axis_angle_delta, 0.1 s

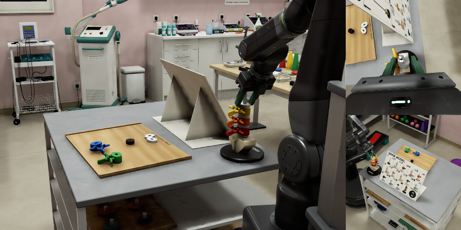R 458 53 192, 52 17 -84, 29 -96 -1, 43. Base. Camera -787 415 528, 95 -9 -29, -10 -100 0

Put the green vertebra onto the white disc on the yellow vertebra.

position: -0.5 -0.2 2.0; rotation: 0.00 -0.02 1.00 1.8; gripper: 5.9
